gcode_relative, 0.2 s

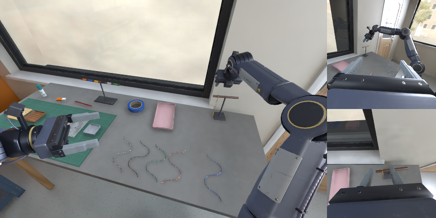R 673 -401 243, 58 -18 -79, -29 -96 0, 49. L 352 148 339, 20 -98 -7, -97 -20 11, 110. Base. Camera 55 -11 649, 75 -9 -66, -13 -99 0

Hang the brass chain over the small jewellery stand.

T1 G91 G1 X-8.9 Y2.1 Z5.2
T2 G91 G1 X0.4 Y0.0 Z-0.1
